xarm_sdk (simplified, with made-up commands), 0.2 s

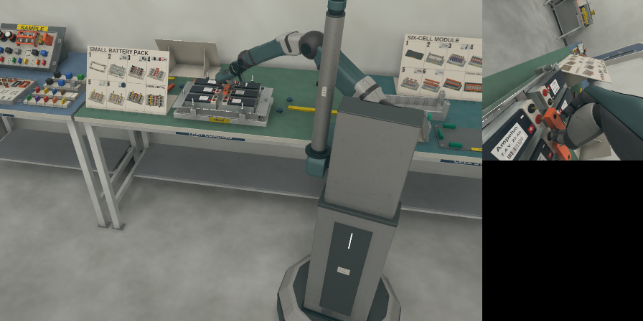R 339 702 990, 45 8 -89, -18 98 0, 7, tips 15 31 124, 15 63 125, 7 45 63. Base. Camera -1220 -37 1947, 72 31 -63, 39 -92 -1
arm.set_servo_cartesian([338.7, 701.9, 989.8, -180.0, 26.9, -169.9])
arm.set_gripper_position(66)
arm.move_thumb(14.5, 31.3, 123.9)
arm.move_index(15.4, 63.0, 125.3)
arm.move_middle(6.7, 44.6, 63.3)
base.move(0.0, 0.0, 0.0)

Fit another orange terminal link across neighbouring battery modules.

arm.set_servo_cartesian([339.1, 699.9, 987.7, -180.4, 27.9, -169.3])
arm.set_gripper_position(0)
arm.move_thumb(14.7, 38.5, 122.1)
arm.move_index(16.3, 55.6, 123.4)
arm.move_middle(6.6, 44.6, 63.3)
